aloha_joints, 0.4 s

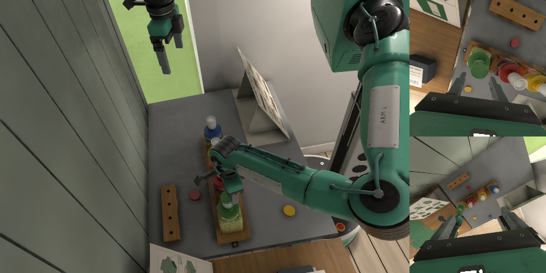R joints 120 -13 -110 57 129 -86 75, 594 187 613, 0 0 -100, -20 -98 0, 110. L joints 50 72 -75 113 69 -73 -119, 464 407 242, 1 0 -100, 33 -95 0, 56. Torso joints 888. Base. Camera 430 874 1062, 11 -65 -75, -99 -2 -13
[0.880, 1.261, -1.307, 1.968, 1.209, -1.283, -2.078, 0.51, 2.099, -0.232, -1.920, 0.989, 2.251, -1.498, 1.306, 1.00, 0.888, 0.000, 0.000, 0.000]

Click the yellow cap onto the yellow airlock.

[0.713, 1.307, -1.386, 2.086, 1.019, -1.132, -1.926, 0.51, 2.098, -0.233, -1.920, 0.985, 2.250, -1.498, 1.304, 1.00, 0.888, 0.000, 0.000, 0.000]
